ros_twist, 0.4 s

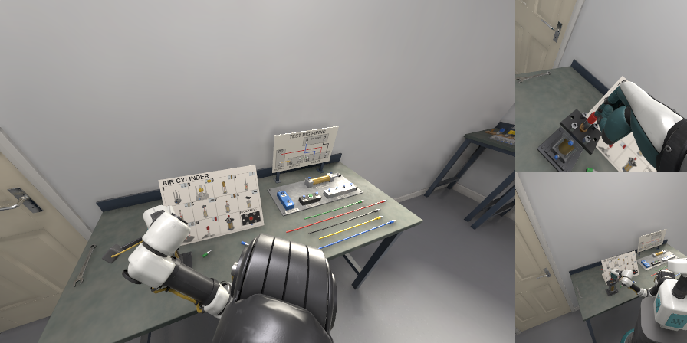R 414 -331 1093, 32 -12 -94, 75 -57 33, 0, tips 21 44 80, 18 48 125, 6 44 74, -10 40 66, -22 38 59. Base. Head -74 35. Camera 14 -89 1564, 22 -79 -57, -96 -27 0

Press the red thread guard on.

twist: {linear: {x: -0.003, y: 0.002, z: -0.025}, angular: {x: 0.00, y: 0.00, z: 0.00}}
gripper: {position: 0.000}
thumb: {thumb_x: 0.000, thumb_y: 0.000, thumb_z: 0.000}
index: {index_x: 0.000, index_y: 0.000, index_z: 0.000}
middle: {middle_x: 0.000, middle_y: 0.000, middle_z: 0.000}
ring: {ring_x: 0.000, ring_y: 0.000, ring_z: 0.000}
little: {little_x: 0.000, little_y: 0.000, little_z: 0.000}
cmd_vel: {linear: {x: 0.000, y: 0.000}, angular: {z: 0.000}}
head: {pan: 0.00, tilt: 0.00}
